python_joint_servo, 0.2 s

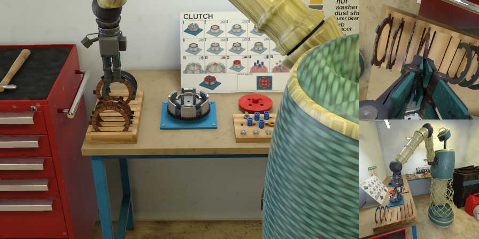R joints 129 8 -29 86 24 -45 -60, 791 -557 191, 4 -3 -100, 32 -95 4, 3. Torso joints 725. Base. Camera 103 688 895, 30 -80 -53, -94 -34 -3
arm.servo_j([2.255, 0.139, -0.505, 1.499, 0.423, -0.781, -1.053])
arm.gripper.move(0.003)
torso.move(0.725)
base.move(0.000, 0.000, 0.000)

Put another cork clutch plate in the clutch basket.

arm.servo_j([2.365, 0.108, -0.506, 1.661, 0.429, -0.586, -1.092])
arm.gripper.move(0.000)
